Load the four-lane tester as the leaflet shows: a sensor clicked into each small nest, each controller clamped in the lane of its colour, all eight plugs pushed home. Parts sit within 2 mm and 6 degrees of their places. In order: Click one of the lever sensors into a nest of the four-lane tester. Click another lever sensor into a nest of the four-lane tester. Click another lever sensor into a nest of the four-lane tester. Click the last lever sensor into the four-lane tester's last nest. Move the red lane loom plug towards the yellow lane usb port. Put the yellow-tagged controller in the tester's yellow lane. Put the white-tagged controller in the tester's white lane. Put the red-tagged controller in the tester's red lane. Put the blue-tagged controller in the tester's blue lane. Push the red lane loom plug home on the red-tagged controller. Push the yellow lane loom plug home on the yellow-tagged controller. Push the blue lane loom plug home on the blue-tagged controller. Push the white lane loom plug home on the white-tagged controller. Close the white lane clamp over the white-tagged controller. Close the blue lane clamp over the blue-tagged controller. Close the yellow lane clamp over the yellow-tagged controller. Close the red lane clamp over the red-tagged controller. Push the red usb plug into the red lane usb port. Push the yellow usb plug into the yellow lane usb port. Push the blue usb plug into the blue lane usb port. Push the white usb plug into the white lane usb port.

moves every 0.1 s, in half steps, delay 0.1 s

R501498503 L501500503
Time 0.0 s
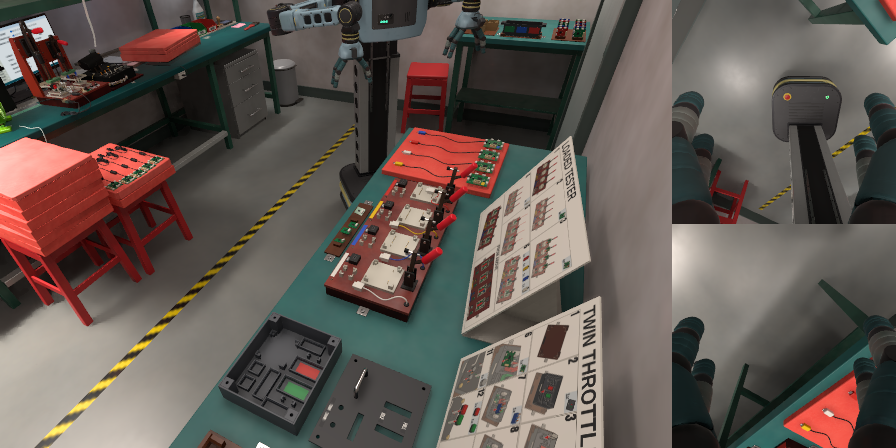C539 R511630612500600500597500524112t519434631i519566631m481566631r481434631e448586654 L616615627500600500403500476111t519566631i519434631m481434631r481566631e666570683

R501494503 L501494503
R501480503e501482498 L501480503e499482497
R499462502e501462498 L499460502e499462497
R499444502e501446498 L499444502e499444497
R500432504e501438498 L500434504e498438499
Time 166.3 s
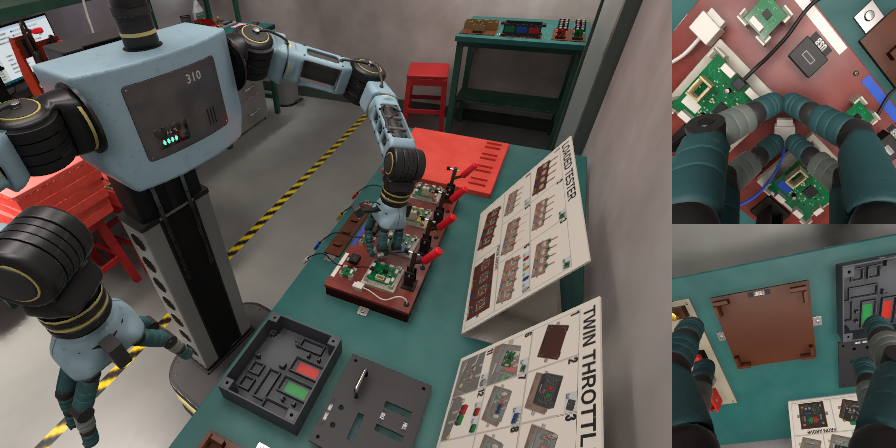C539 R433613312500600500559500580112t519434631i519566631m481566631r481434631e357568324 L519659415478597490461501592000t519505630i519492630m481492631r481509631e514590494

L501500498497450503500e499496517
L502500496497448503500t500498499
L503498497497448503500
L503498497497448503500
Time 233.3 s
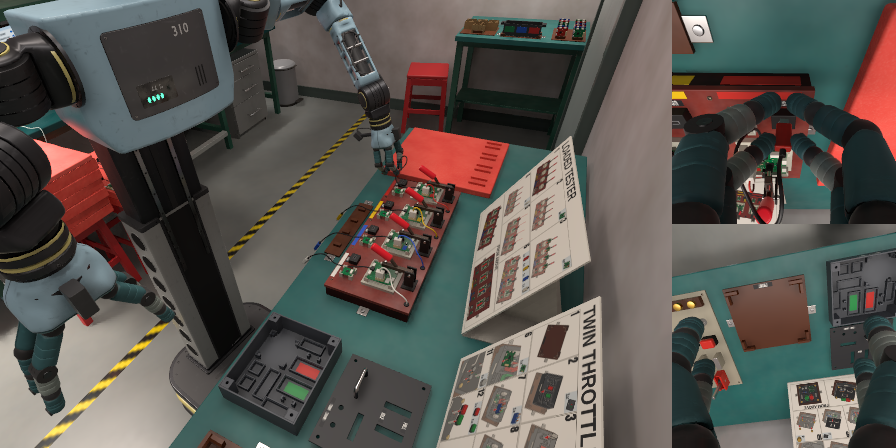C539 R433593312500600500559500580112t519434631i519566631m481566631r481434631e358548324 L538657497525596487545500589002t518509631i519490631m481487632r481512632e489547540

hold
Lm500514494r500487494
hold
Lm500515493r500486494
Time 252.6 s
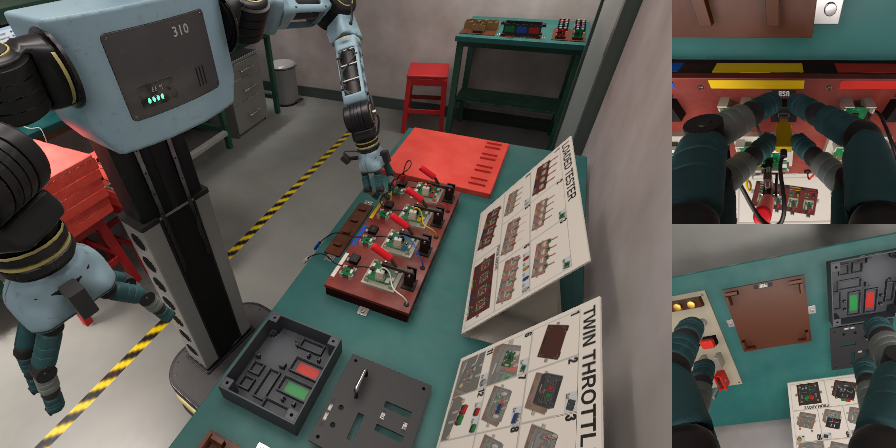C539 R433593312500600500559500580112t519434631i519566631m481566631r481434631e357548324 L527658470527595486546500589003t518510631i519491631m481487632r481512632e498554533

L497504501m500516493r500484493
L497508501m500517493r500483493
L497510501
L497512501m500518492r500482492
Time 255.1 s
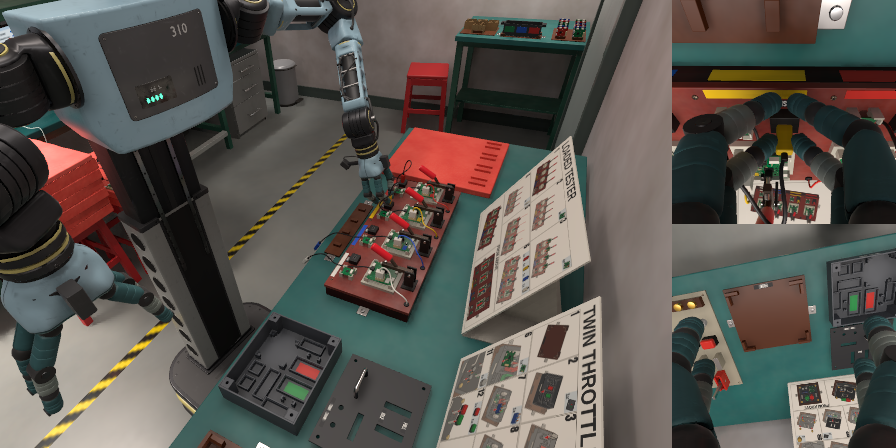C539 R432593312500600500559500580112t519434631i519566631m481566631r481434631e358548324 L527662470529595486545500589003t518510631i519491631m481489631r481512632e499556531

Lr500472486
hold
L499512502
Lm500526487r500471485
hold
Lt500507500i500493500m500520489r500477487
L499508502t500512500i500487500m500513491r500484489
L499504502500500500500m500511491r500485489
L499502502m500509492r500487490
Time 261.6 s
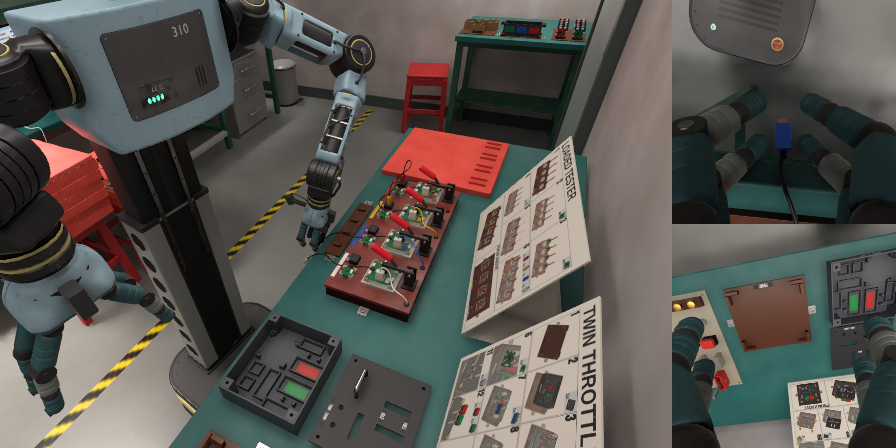C539 R433593312500600500559500580112t519434631i519566631m481566631r481434631e357548324 L477682451480598503538505592021t518518631i519481631m481481631r481518631e508579503

Lt500496500i500504500m500504500r500495500
Lt500496500i500504500m500504500r500495500
Lt500496500i500504500m500504500r500495500
Lt500496500i500504500m500504500r500495500
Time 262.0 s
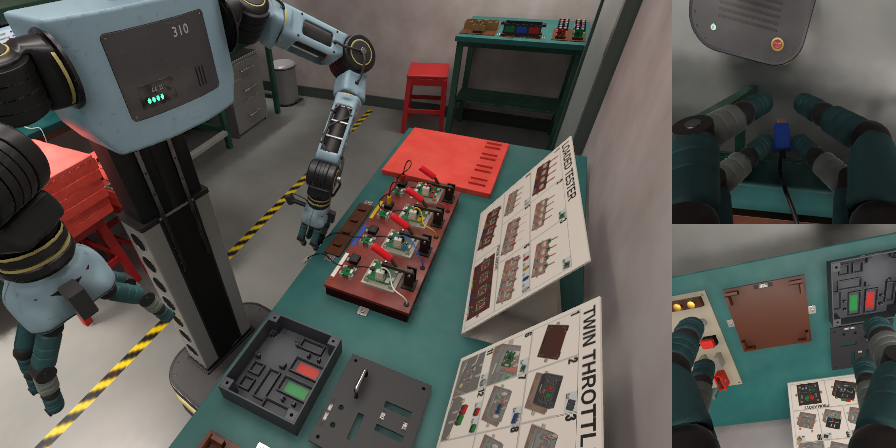C539 R433593312500600500559500580112t519434631i519566631m481566631r481434631e357548324 L477682451480598503538505592013t518514631i519485631m481484631r481513631e508579503

Lt500496500i500504500m500499500r500500499
Lt500496500i500504500r500501499
Lt500496500i500504500
Lt500496500i500504500
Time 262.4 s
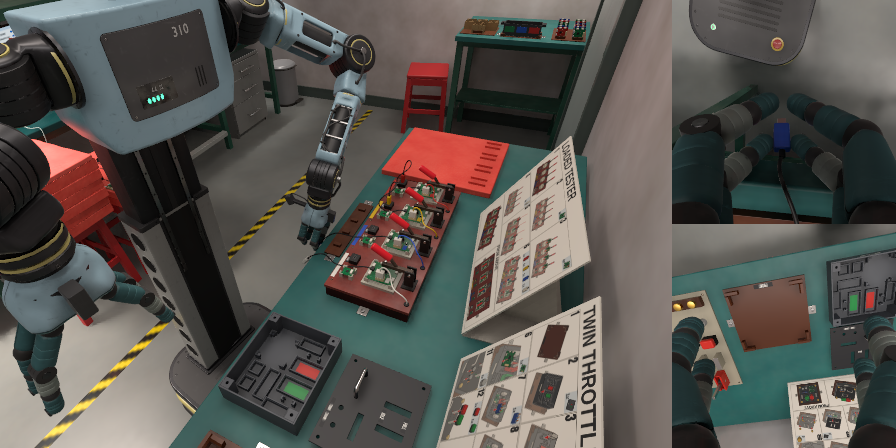C539 R433593312500600500559500580112t519434631i519566631m481566631r481434631e357548324 L477682451480598503538505592003t518509631i519489631m481484631r481513631e508579503

Lt500496500i500504500
Li500504500
Lt500498499i500503499m500504499r500497499
Lt501489495i500517492m500518493r500483493
Lt500498500i500504500m500505500r500496501
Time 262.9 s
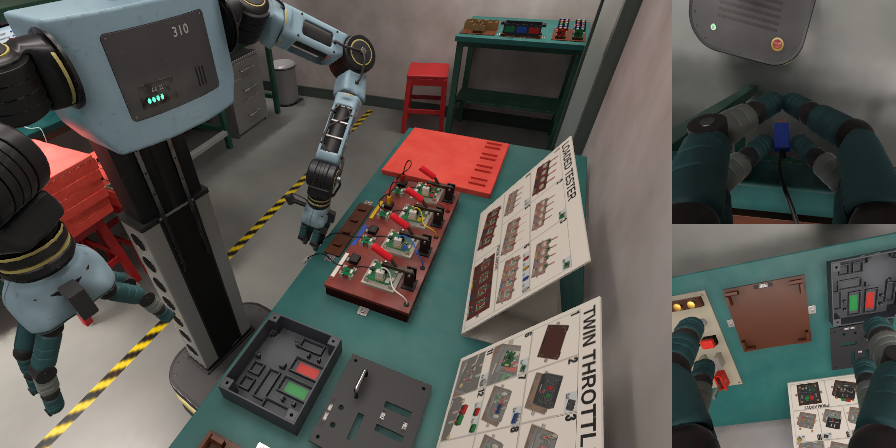C539 R433593312500600500559500580112t519434631i519566631m481566631r481434631e357548324 L477682451480598503538505592000t518506631i519492631m481484631r481513631e508579503

Lt500498499i500504498m500502499r500499499
Lt500498499i500505498m500503499r500497499
Lt500497498m500504498
hold
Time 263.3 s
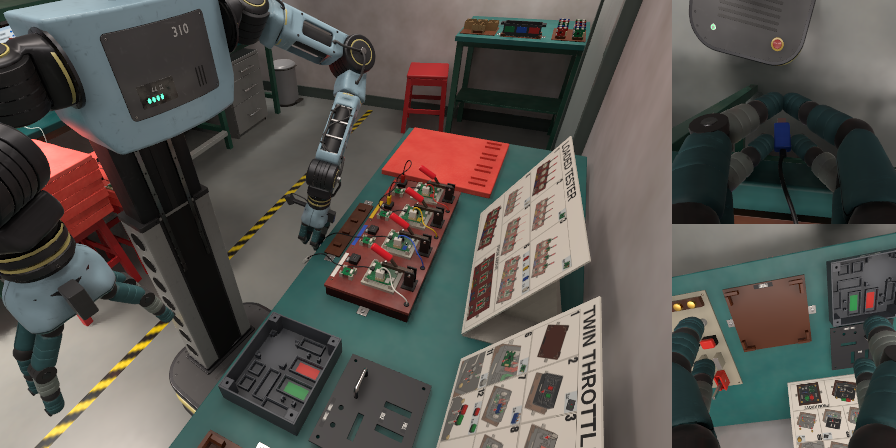C539 R433593312500600500559500580112t519434631i519566631m481566631r481434631e357548324 L477682451480598503538505592000t518506631i519493631m481485631r481513631e508579503

Li500504498
L499496502t500498499
L500478500t500499499i500502498m500504499r500497499
L502454501t500503500i500499499m500504500r500497500
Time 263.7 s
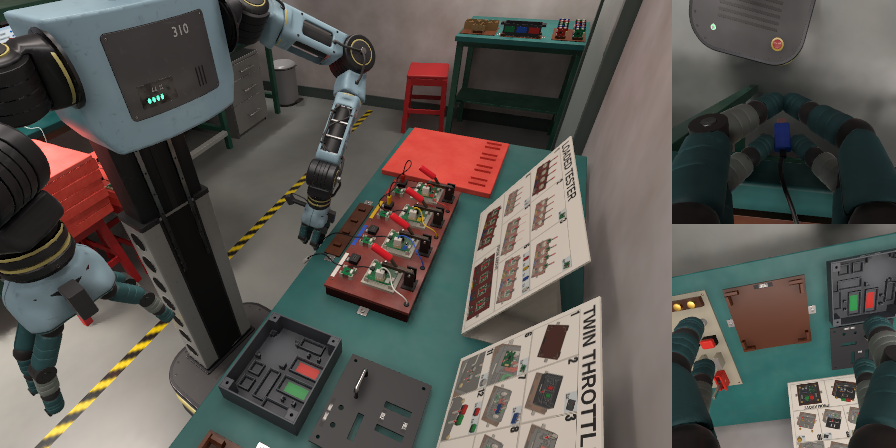C539 R433593312500600500559500580112t519434631i519566631m481566631r481434631e357548324 L477682451480598503538505592000t518506631i519493631m481486631r481513631e508578504

L508422497t500504500i500497500m500505500
L515398495m500505500
L533392494496502490500m500506499r500496499
L548402494491502479500m500506499r500495499
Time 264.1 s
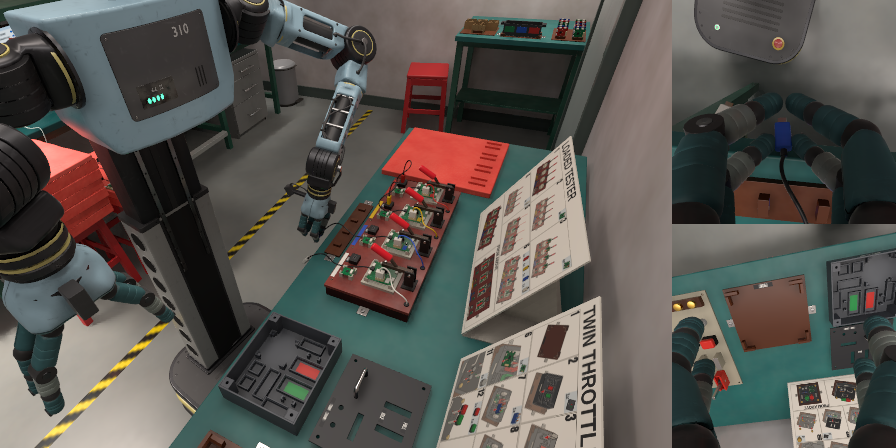C539 R433593312500600500559500580112t519434631i519566631m481566631r481434631e357548324 L479670450480598503538505592002t518509631i519491631m481486632r481513632e510571509

L562428497488504467500m500507498r500494498
L568452498486504460500m500507498r500493498
L572468499485506457500m500508498r500492498
L574476500484504455500
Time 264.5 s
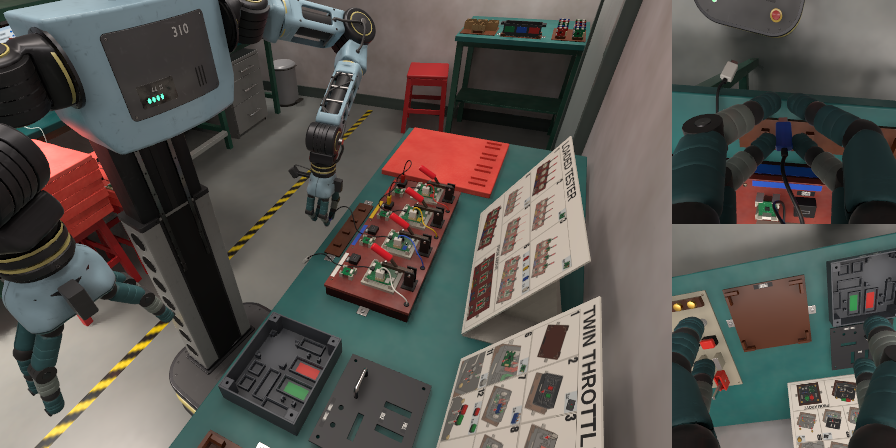C539 R433593312500600500559500580112t519434631i519566631m481566631r481434631e357548324 L488658449497600497541504591003t518510631i519490631m481487632r481513632e509566515

L576480499484504455500m500509497r500491497
L577484497484504455500
L578496489487504464500m500510496r500490496
L576508484492504473500m500511496r500489496
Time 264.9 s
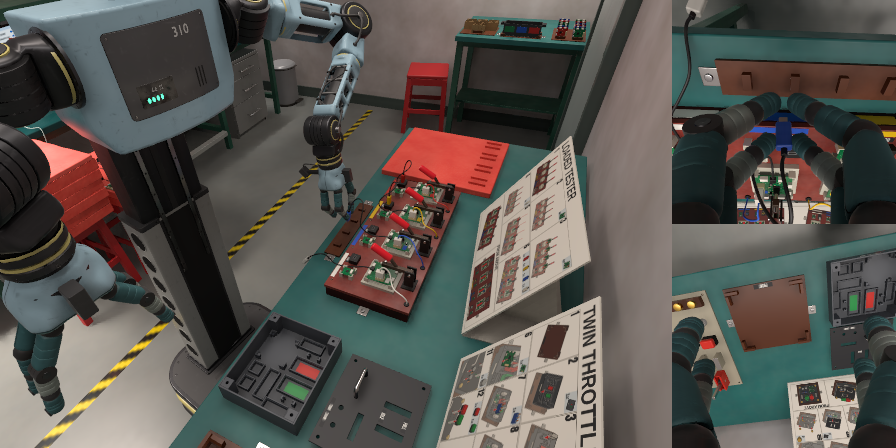C539 R433593312500600500559500580112t519434631i519566631m481566631r481434631e357548324 L500656448518598489544502590003t518510631i519490631m481487633r481513632e507564519

L569516479495502485500m500511495e513500479
L557518478m500512495r500488496e512506477
L537514485e510502480
Lr500487495
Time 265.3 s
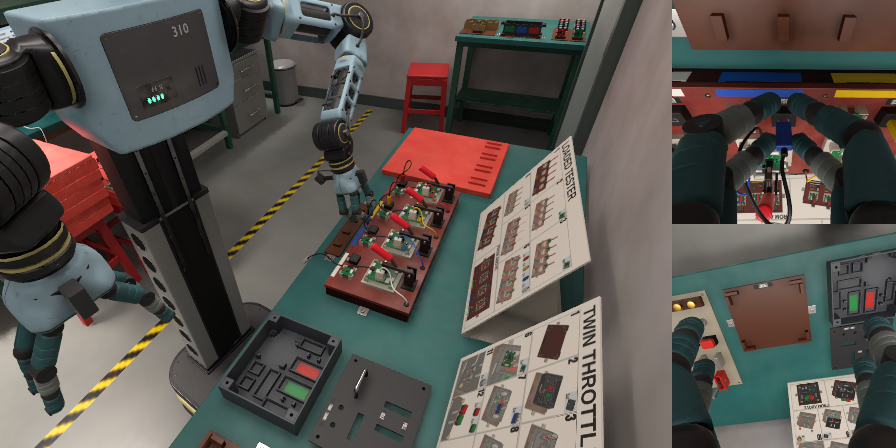C539 R433593312500600500559500580112t519434631i519566631m481566631r481434631e357548324 L512658445529595485545500589003t518510631i519490631m481488632r481513632e508565516

Lm500513494
Lr500486494
Lm500514494
Lr500485493
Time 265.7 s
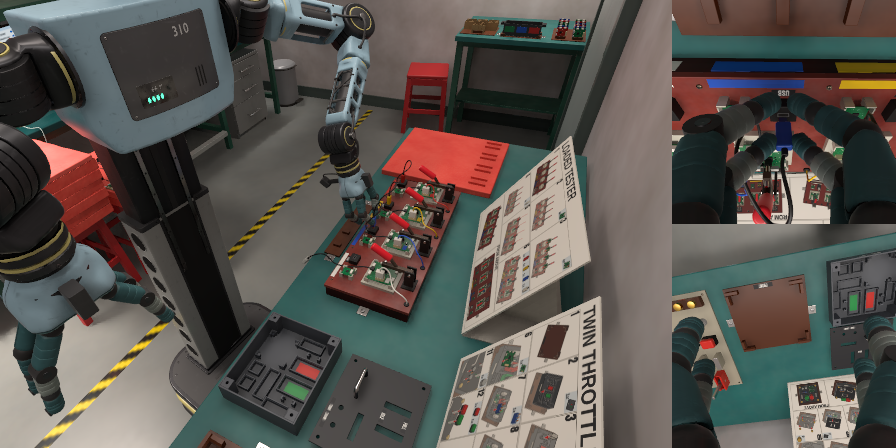C539 R433593312500600500559500580112t519434631i519566631m481566631r481434631e357548324 L514658444529595485545500589003t518510631i519490631m481488632r481513632e509565516

L500500500501500498500m500515493r500485493
Lr500484493
L497502501503500497500m500516493r500484493
L497504501
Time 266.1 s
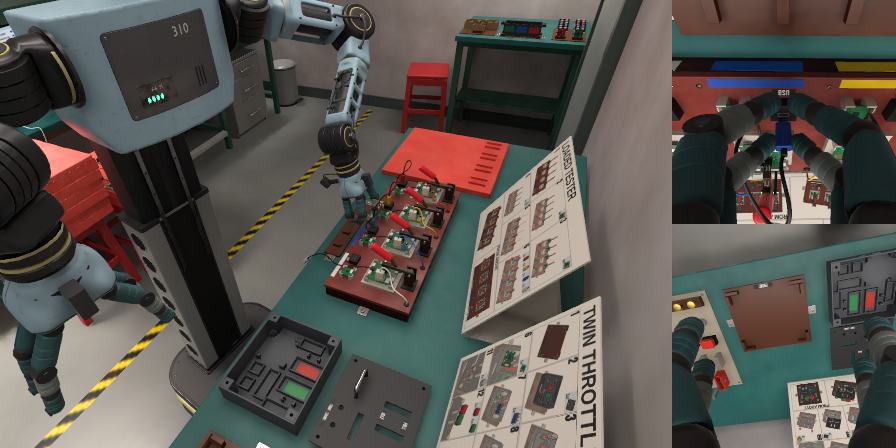C539 R433593312500600500559500580112t519434631i519566631m481566631r481434631e357548324 L514658444530594486545500589003t518510631i519490631m481487632r481512632e509565515

L497508501m500517492r500483492
L499510502
L498510504m500518492r500482492
hold
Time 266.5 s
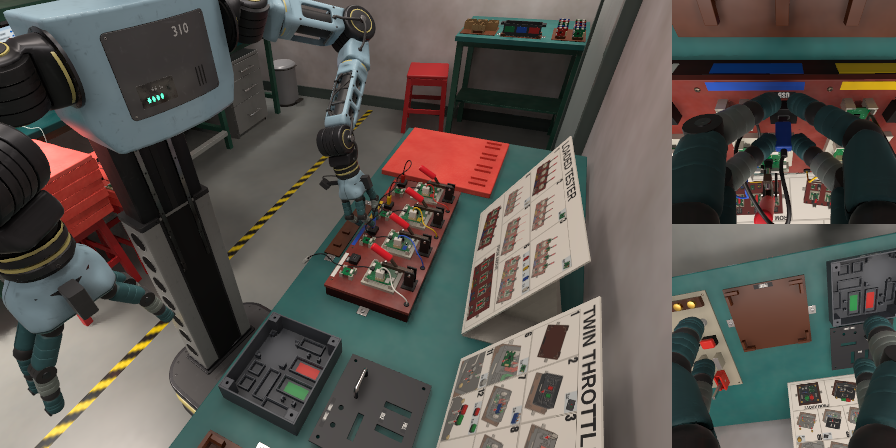C539 R433593312500600500559500580112t519434631i519566631m481566631r481434631e357548324 L514659444531594487545498589003t518510631i519490631m481488632r481512632e509566514

Lm500519491r500481491
hold
Lm500520491
Lr500480491
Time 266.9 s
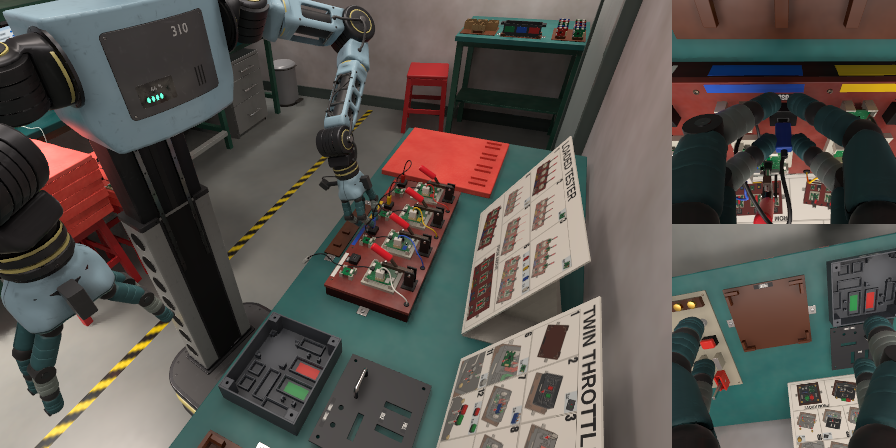C539 R432593312500600500559500580112t519434631i519566631m481566631r481434631e357548324 L513660444531594487545498589003t518510631i519490631m481488632r481512632e509566514

hold
L499508502m500521490r500479490
L500510500
L500514500r500478490
L499514502m500522490
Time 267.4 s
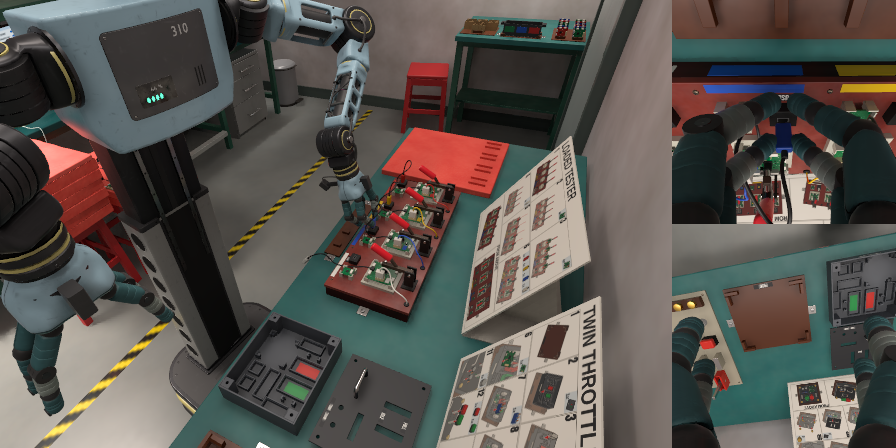C539 R432593312500600500559500580112t519434631i519566631m481566631r481434631e357548324 L514660444531594487545498589003t518510631i519490631m481488631r481512632e509566514

L499516502r500477489
L501514503m500522490
L501514503r500476488
L498514504m500523489
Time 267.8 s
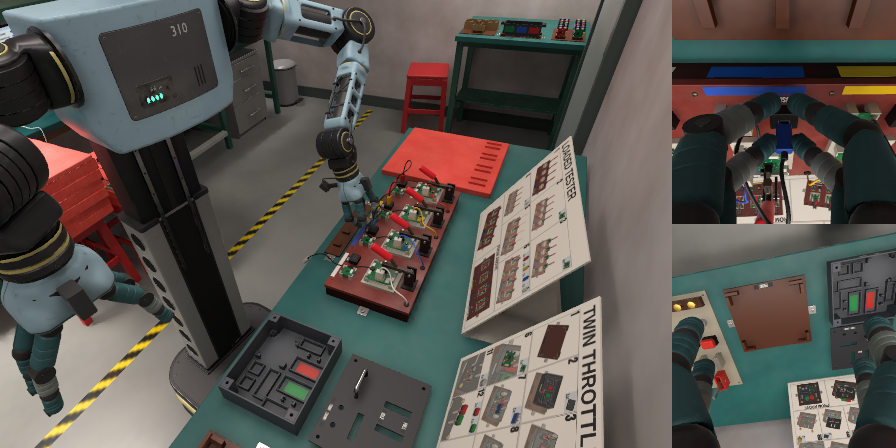C539 R432593312500600500559500580112t519434631i519566631m481566631r481434631e358548324 L514661444531594486545498589003t518510631i519490631m481488631r481512632e509567514

L498514504r500475488
L498516504m500524489
hold
L501512503r500474487
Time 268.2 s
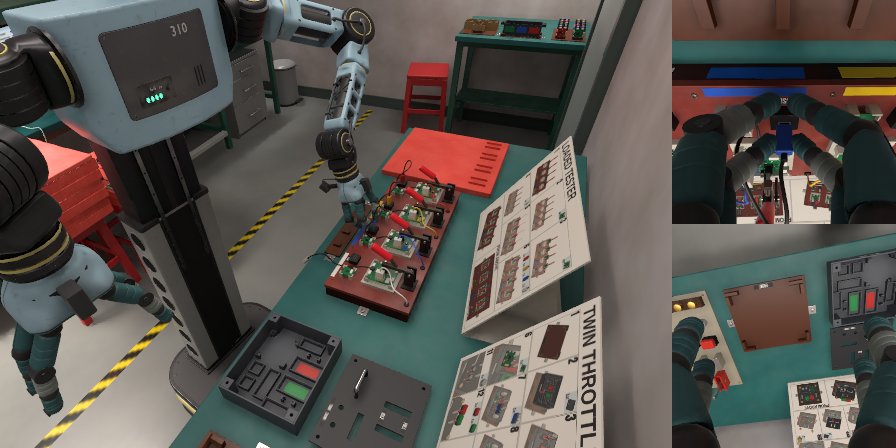C539 R432593312500600500559500580112t519434631i519566631m481566631r481434631e358548324 L513662444531594486545498589003t518510631i519490631m481488631r481512632e509567513

Lm500525488
L498508504r500474487
hold
Lr500473486
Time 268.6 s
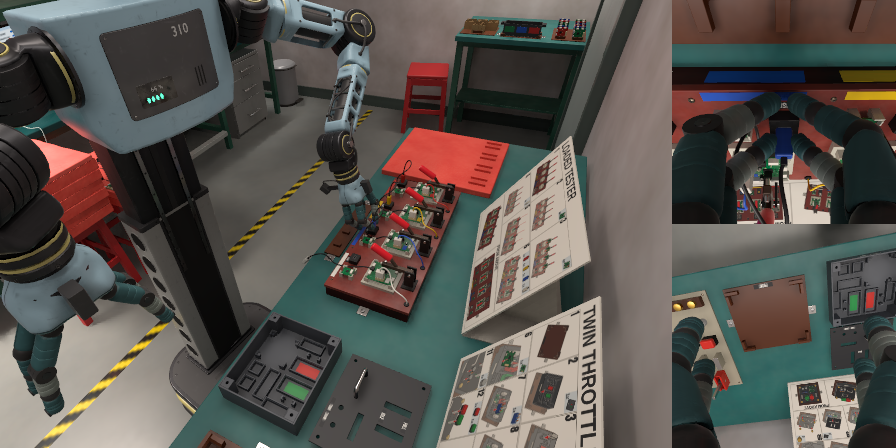C539 R432593312500600500559500580112t519434631i519566631m481566631r481434631e357548324 L514663444531594486545498589003t518510631i519490631m481488632r481512632e509567513

Lm500526487
L501506503r500472485
Lm500527487
hold
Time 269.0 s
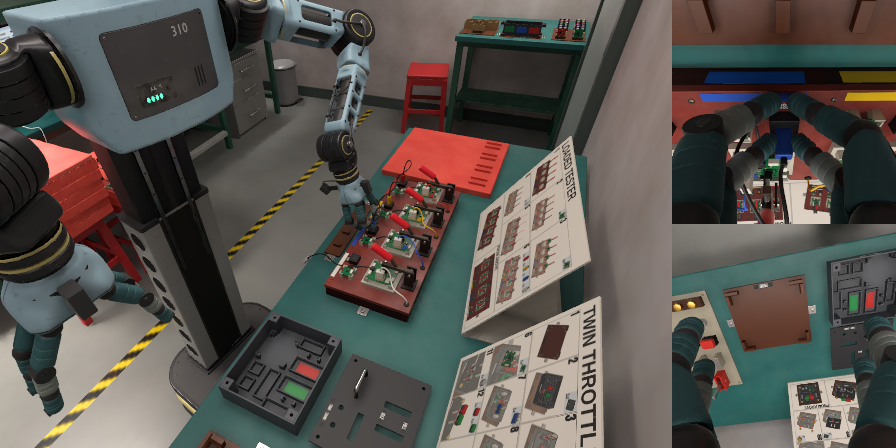C539 R432593312500600500559500580112t519434631i519566631m481566631r481434631e357548324 L514663444531594486545498589003t518510631i519490631m481488632r481512632e509568513

L499504502t500512500i500488500m500515490r500484489
L499502502500500500500m500513490r500486489
Lm500511490r500487489
Lm500509492r500489491
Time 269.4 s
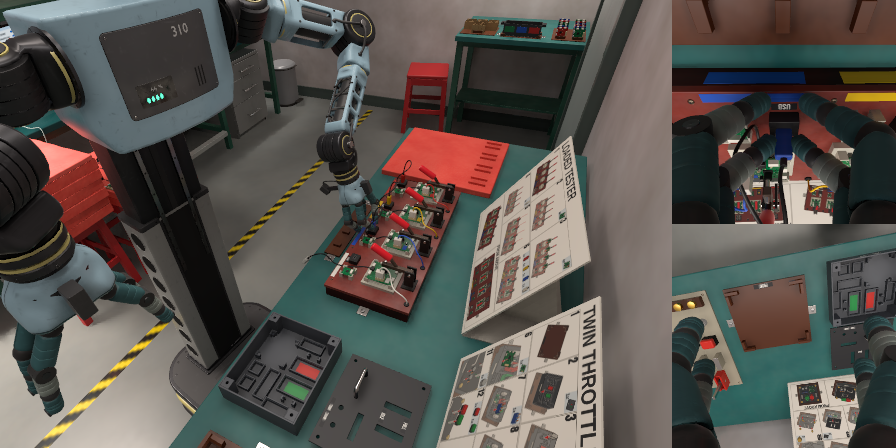C539 R433593312500600500559500580112t519434631i519566631m481566631r481434631e357548324 L514663444531594486545498589022t518520631i519481631m481488630r481512629e509568513

Lm500508494r500491493
Lm500507496r500493495
Lm500506497r500494497
Lm500504498r500496498
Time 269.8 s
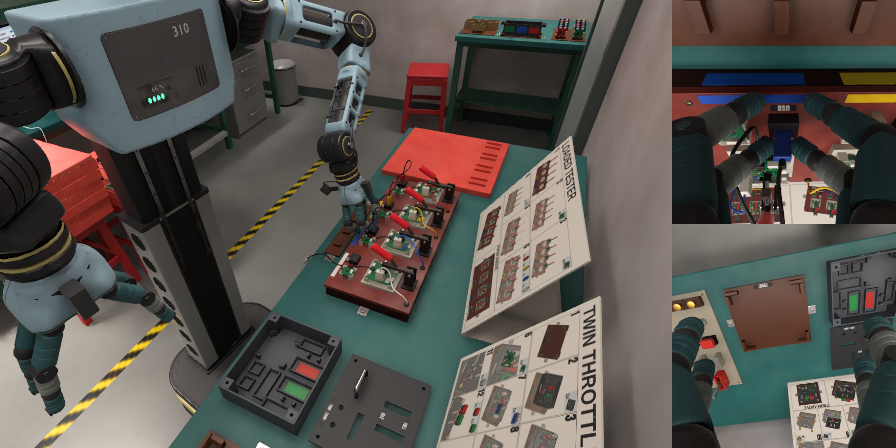C539 R433593312500600500559500580112t519434631i519566631m481566631r481434631e357548324 L514663444531594487545498589027t518522631i519478631m481486628r481512627e509568513

Lm500503499r500498500
Lm500502500r500499501
Lm500500501r500501501
Lm500499501r500502502
Lm500498501r500504502
Lm500497501r500505502
Lm500494502r500506502
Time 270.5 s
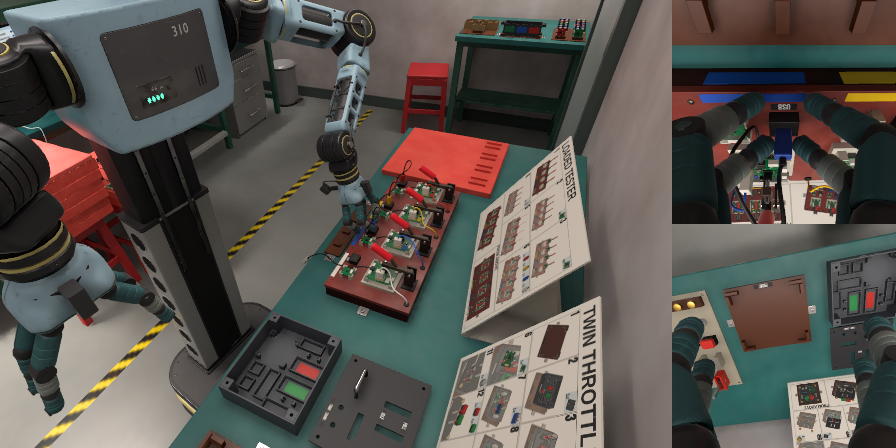C539 R433593312500600500559500580112t519434631i519566631m481566631r481434631e357548324 L514663444531594486545498589027t518522631i519478631m481484629r481516629e509568513

Lm500494502r500505501
hold
hold
L497498503
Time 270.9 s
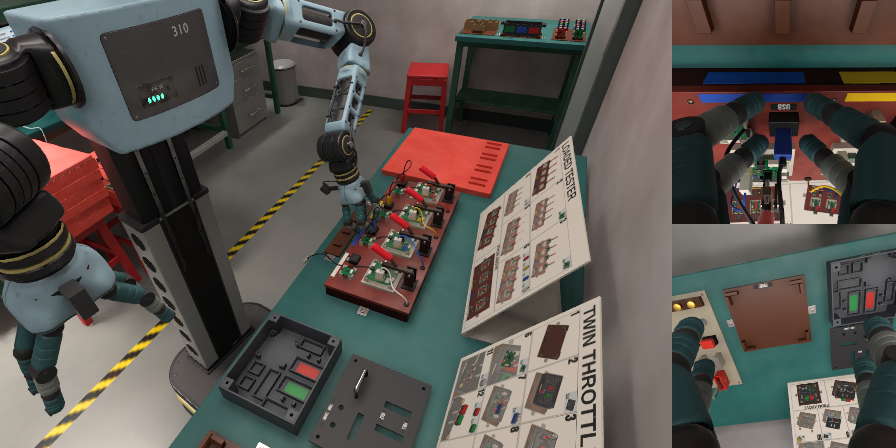C539 R433593312500600500559500580112t519434631i519566631m481566631r481434631e357548324 L514663444531594486545498589027t518522631i519478631m481479631r481521631e509568513

L484494508
L465488516
L447482524501500503500
L431480521502500505500
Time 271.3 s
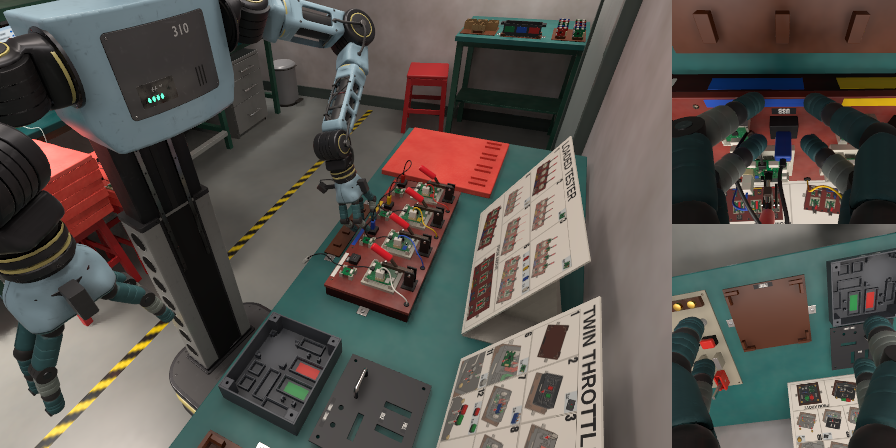C539 R433593312500600500559500580112t519434631i519566631m481566631r481434631e357548324 L510662446531594487545498589027t518522631i519478631m481478631r481522631e508567515

L419488503505500513500
L411498481510500523500
L408506456514500534500e522528431
L409512441516500539500
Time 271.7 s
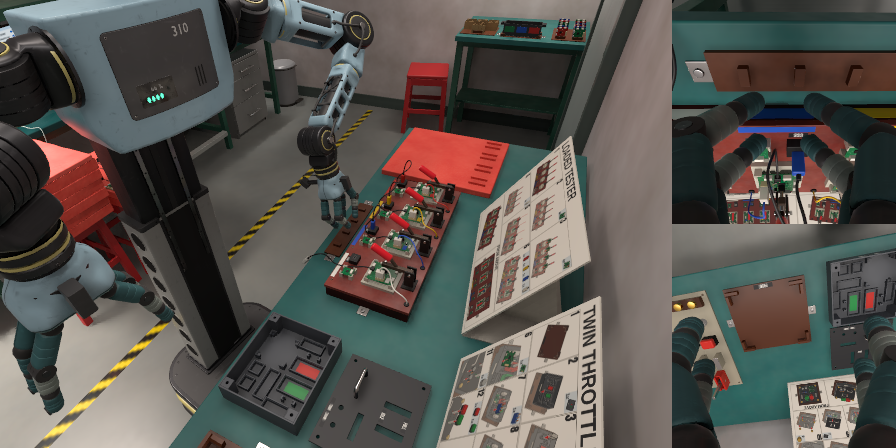C539 R432593312500600500559500580112t519434631i519566631m481566631r481434631e357548324 L496661444521597491545499589027t518522631i519478631m481478631r481522631e509570511

L414514435518500540500
L420514437517500537500
L432510449513500531500
L447508461509500525500
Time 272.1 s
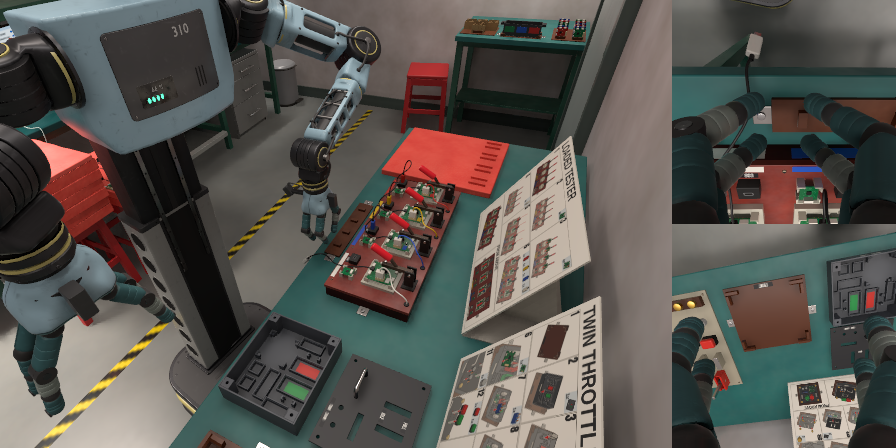C539 R433593312500600500559500580112t519434631i519566631m481566631r481434631e357548324 L483663434501600500545499589027t518522631i519478631m481478631r481522631e512575497

L468504478507500516500
L483502489
hold
hold
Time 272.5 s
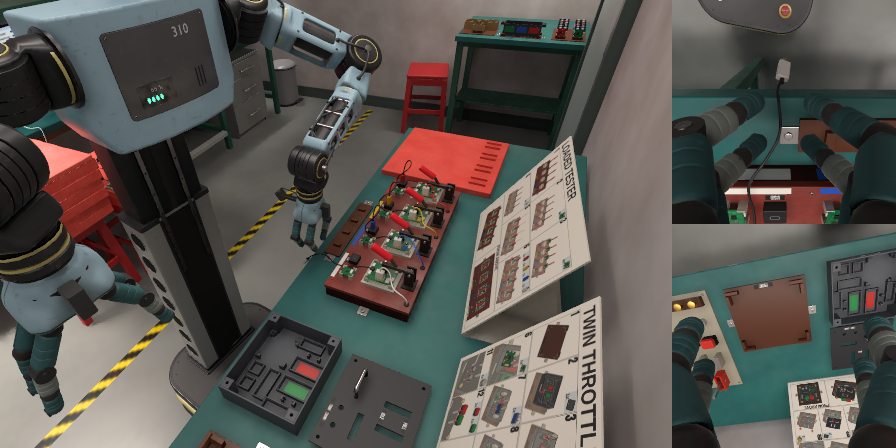C539 R432593312500600500559500580112t519434631i519566631m481566631r481434631e357548324 L479664431494600503545500589027t518522631i519478631m481478631r481522631e511577493

hold
hold
L488508508501500507500
L477518514505500513500
L462534523511498522500
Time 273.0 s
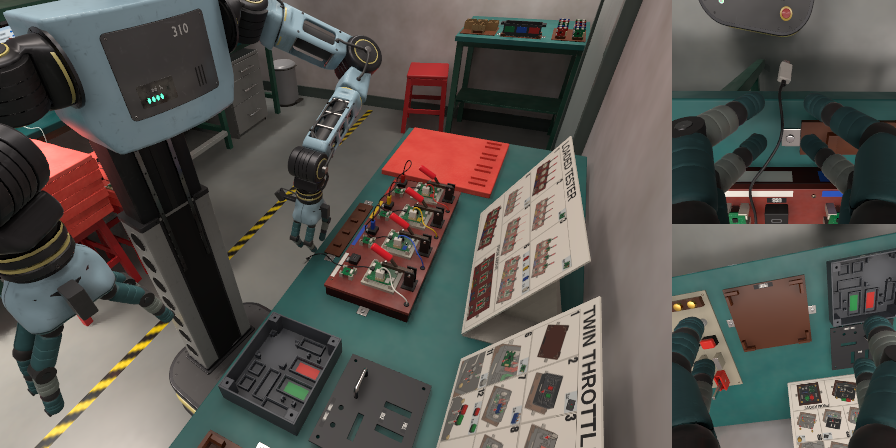C539 R432593312500600500559500580112t519434631i519566631m481566631r481434631e357548324 L477665432491600504545500589027t518522631i519478631m481478631r481522631e511578493

L454548527513500527500
L460564523512500524500
L472572516
L484568508503500508500
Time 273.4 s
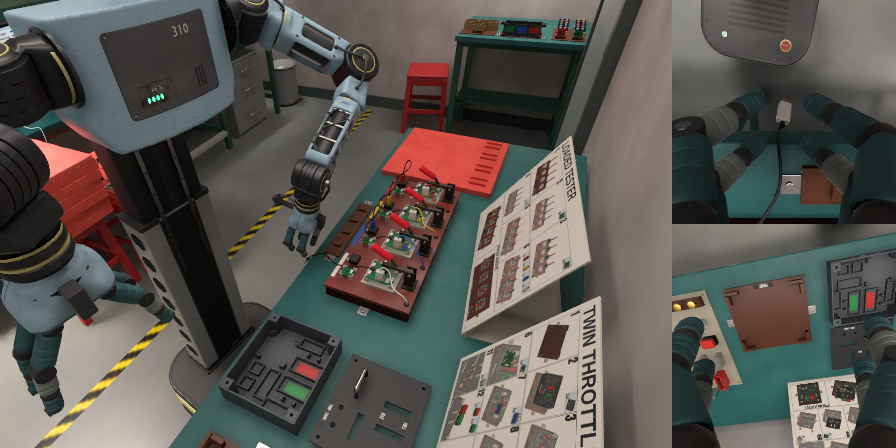C539 R432593312500600500559500580112t519434631i519566631m481566631r481434631e357548324 L471672435480597510545500589027t518522631i519478631m481478631r481522631e510581492

L491554505
L496534505
hold
hold
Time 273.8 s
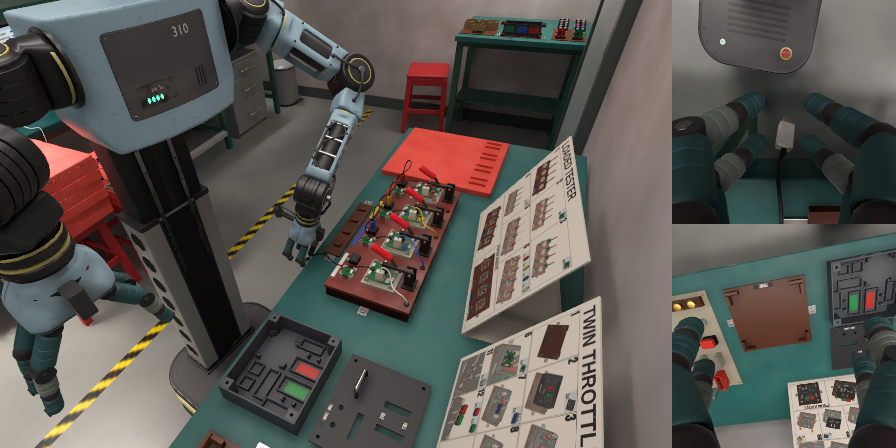C539 R433593312500600500559500580112t519434631i519566631m481566631r481434631e357548324 L470681436478597511545500589027t518522631i519478631m481478631r481522631e507586489

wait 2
Lt500496500i500505500m500505500r500496500
hold
Lt500496500m500505500r500496500
Lt500496500i500505500m500505500r500496500
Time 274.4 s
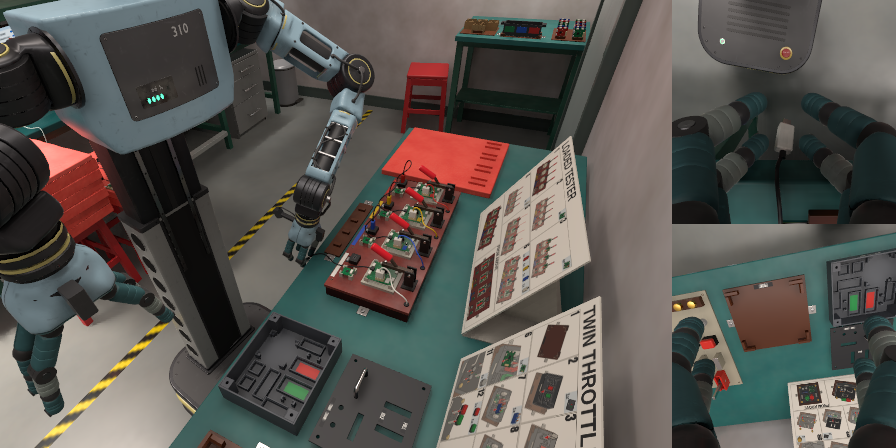C539 R432593312500600500559500580112t519434631i519566631m481566631r481434631e357548324 L470681436478597511545500589020t518518631i519482631m481482631r481519631e507586489

Lt500496500i500505500m500505500r500496500
Lt500496500i500505500m500505500r500496500
Lt500496500i500505500m500505500r500496500
Lt500496500i500505500m500500499r500501500
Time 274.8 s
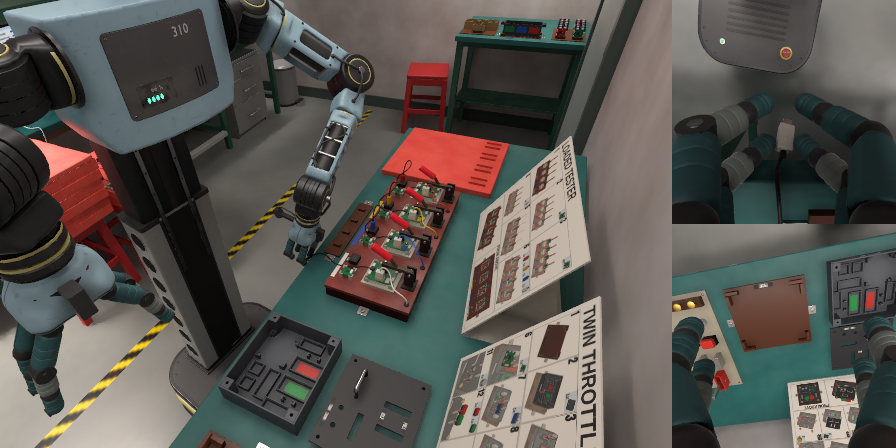C539 R433593312500600500559500580112t519434631i519566631m481566631r481434631e357548324 L470681436478597511545500589012t518514631i519486631m481486631r481516631e507586489

Lt500496500i500505500m500500499r500501500
Lt500496500i500505500
Lt500496500i500505500
Lt500496500i500504500
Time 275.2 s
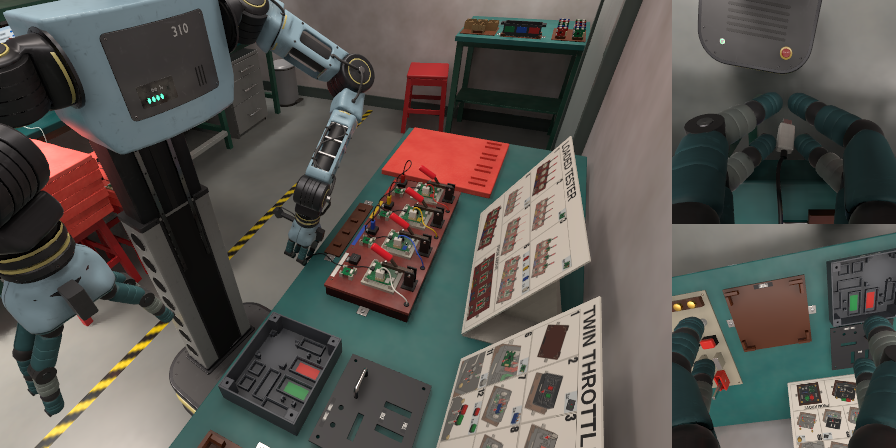C539 R432593312500600500559500580112t519434631i519566631m481566631r481434631e357548324 L470681436478597511545500589000t518509631i519493631m481486631r481516631e507586489

Lt500496500m500499500
Lt500494497i500510495m500510496r500489496
Lt500491495i500516492m500516494r500483494
Lt500498499i500506498m500506499r500494499
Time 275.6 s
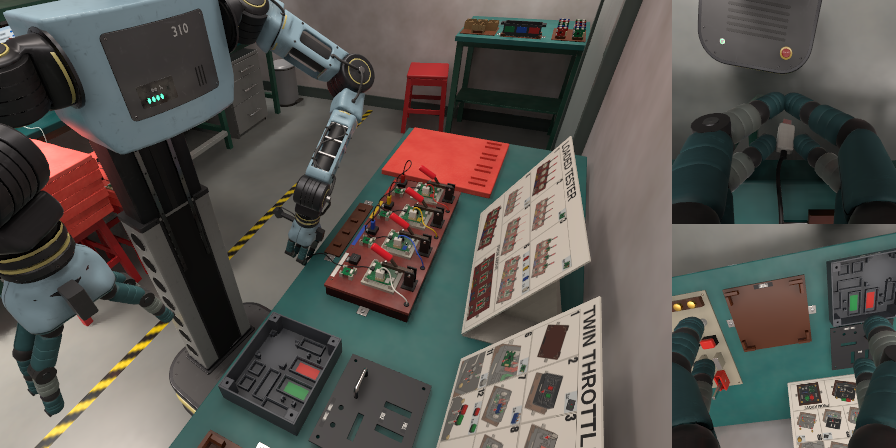C539 R432593312500600500559500580112t519434631i519566631m481566631r481434631e357548324 L470681436478597511545500589000t518506630i519495631m481488630r481514630e507586489

Li500505498r500495499
hold
hold
L501478503e511486500
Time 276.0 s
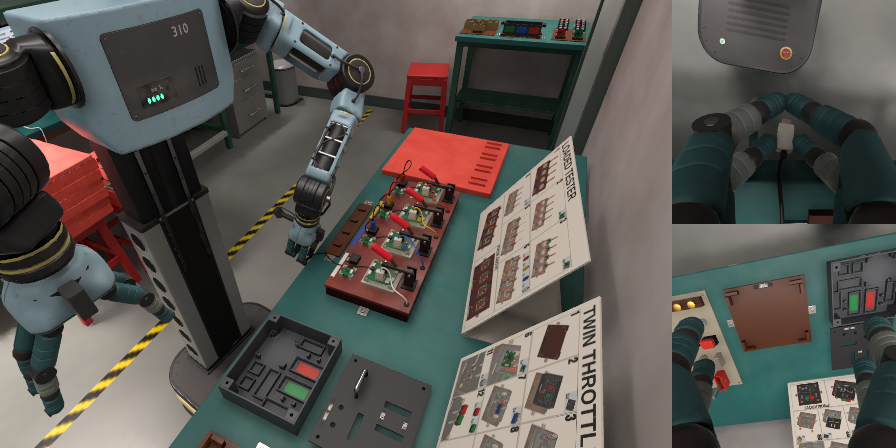C539 R433593312500600500559500580112t519434631i519566631m481566631r481434631e357548324 L470681436478597511545500589000t518507631i519495631m481487631r481514631e507586489

L502454501t500499499i500502498m500504499
L508420497t500501499i500498499r500495499
L516398493499500497500t500503500i500495500m500503500r500495500
L528394485495500487500
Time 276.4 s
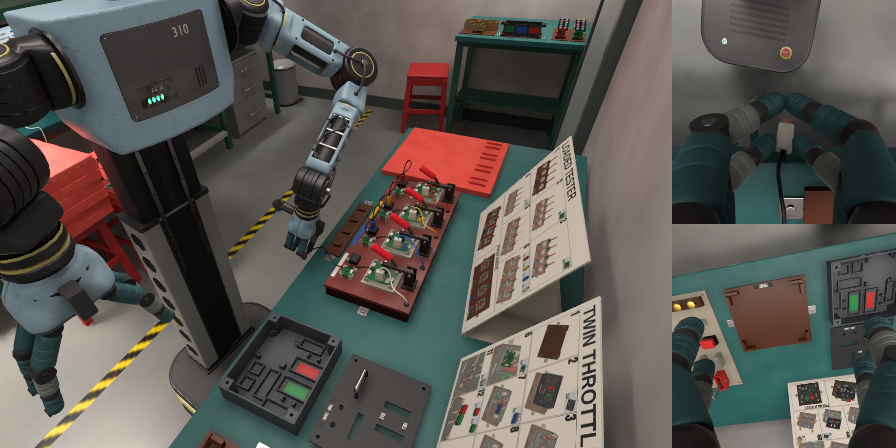C539 R433593312500600500559500580112t519434631i519566631m481566631r481434631e357548324 L471673436478597511545500589000t518508631i519493631m481487631r481514631e509583490

L540408477488500476500m500505499r500494499
L548432472484500465500i500499500
L552456469479500461500m500506498r500493498
L552470467478500459500m500507498
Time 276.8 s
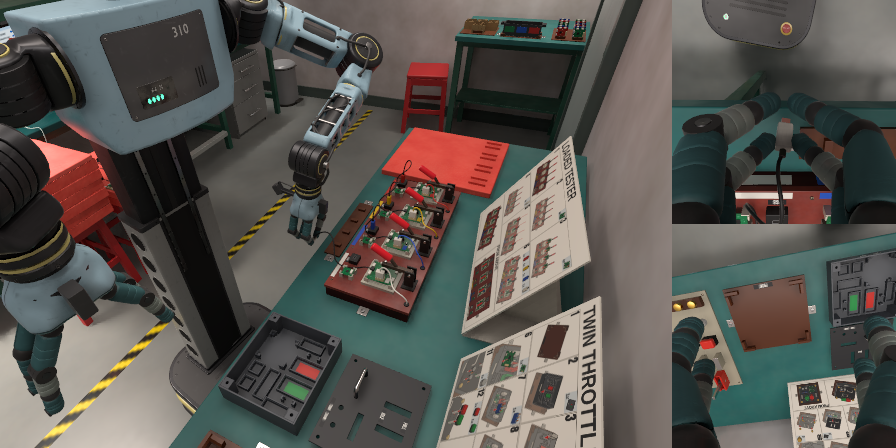C539 R432593312500600500559500580112t519434631i519566631m481566631r481434631e357548324 L478659431493600503545500589004t518510631i519490631m481486632r481513632e512575494

L552478467479500457500m500508498r500492498
L555480466477500456500r500491497
L558484463479500457500m500509497e503496486
L563494463482500465500t500499500r500490496
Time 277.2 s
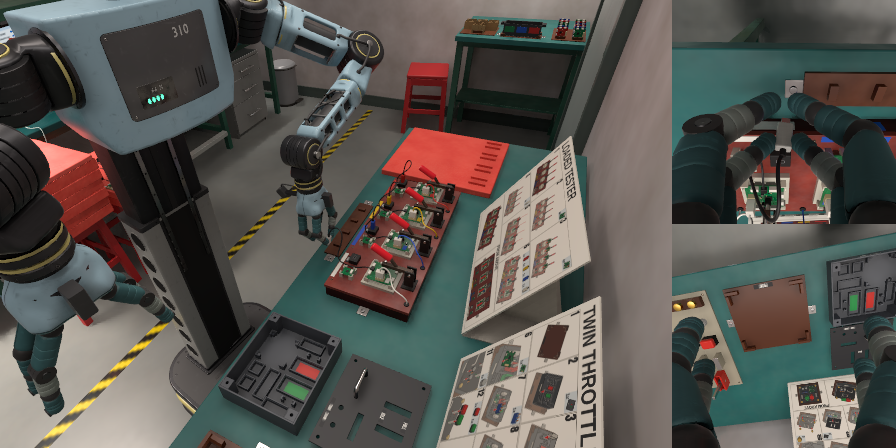C539 R433593312500600500559500580112t519434631i519566631m481566631r481434631e357548324 L488656425516598492545500589004t518510631i519490631m481487633r481513633e513575493

L567506463487500473500m500510496
L563516467m500511496r500489496
L554518473495500491500
L537514485m500512495r500488495
